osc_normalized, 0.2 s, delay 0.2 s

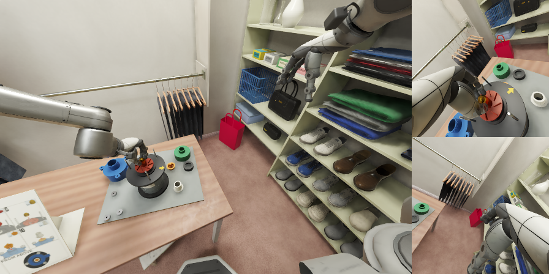R 499 -323 528, 0 0 -100, 100 0 0, 104, tips 9 -10 133, 25 112 135, 7 113 135, -11 113 131. L 542 216 222, 0 0 -100, -97 23 0, 18, tips 16 -34 134, 26 -68 135, 6 -69 136, -11 -47 60. Base. Camera 138 -12 699, 73 -10 -68, -13 -99 0

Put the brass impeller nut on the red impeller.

[0.000, 0.000, 0.000, 0.000, 0.000, 0.000, -1.00, 0.000, 0.000, 0.000, 0.000, 0.000, 0.000, 0.000, 0.000, 0.000, 0.000, 0.000, 0.000, 0.004, 0.000, -0.001, -0.005, 0.002, 0.606, 0.46, -0.007, 0.026, 0.000, -0.002, -0.041, -0.002, 0.000, -0.040, -0.001, 0.000, 0.007, 0.016, 0.000, 0.000, 0.000]
